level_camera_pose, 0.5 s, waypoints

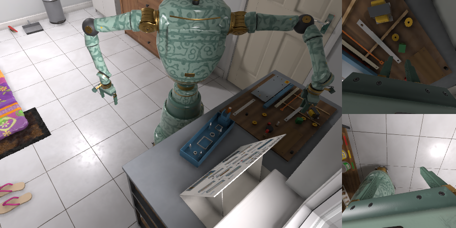R -384 1115 1155, 0 100 0, -83 0 56, 110. L 744 883 881, 0 100 0, -26 0 -96, 33. Base. Camera 1798, 2 73 68, 100 -3 0
R404779539500600500417500556110 L686721470500600500474500404033 B500500500

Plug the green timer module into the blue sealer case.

L690736468500600500485500401033
